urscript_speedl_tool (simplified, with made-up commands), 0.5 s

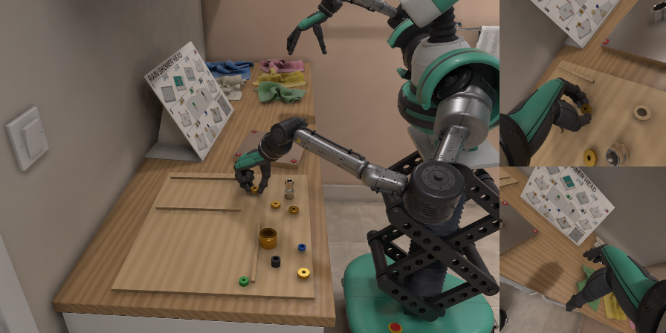R 190 386 1501, 0 100 0, -100 0 10, 96, tips 15 -12 123, 21 106 124, 4 106 125, -13 107 122, -28 104 102. L -4 597 953, 0 100 1, 82 0 -57, 18, tips 15 -30 124, 24 -63 125, 6 -62 125, -10 -40 59, -21 -40 54. Base. Camera 625, -1 49 87, 100 3 0

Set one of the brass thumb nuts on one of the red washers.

right: speedl(in_tool([0.000, 0.000, 0.000, 0.00, 0.00, 0.00]), a=5)
right: rq_move(0)
right: set_thumb([0.000, 0.000, 0.000])
right: set_index([0.000, 0.000, 0.000])
right: set_middle([0.000, 0.000, 0.000])
right: set_ring([0.000, 0.000, 0.000])
right: set_little([0.000, 0.000, 0.000])
left: speedl(in_tool([0.039, -0.042, -0.090, 0.00, -0.02, -0.43]), a=5)
left: rq_move(246)
left: set_thumb([-0.001, -0.002, -0.001])
left: set_index([0.000, 0.000, 0.000])
left: set_middle([0.000, 0.000, 0.000])
left: set_ring([0.000, -0.002, -0.003])
left: set_little([-0.001, -0.002, -0.004])
set_base([0.000, 0.000, 0.000])
